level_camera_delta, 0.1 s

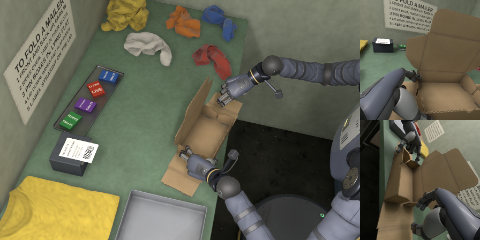R 268 1160 968, -30 93 23, -81 -12 -57, 36, tips 15 21 124, 24 72 126, 7 72 126, -10 40 66, -22 39 60. L 162 1195 739, 14 66 74, 95 11 -28, 94, tips 15 8 123, 26 -99 126, 5 -103 125, -10 -40 66, -21 -39 60. Base. Camera 1246, 6 80 60, 100 -7 0

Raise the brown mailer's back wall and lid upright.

R509503518495516495499t500500500i500500500m500500500r500500500l500500500 L503508500499501497484t501497500i487510501m509508502r500500500l500500500
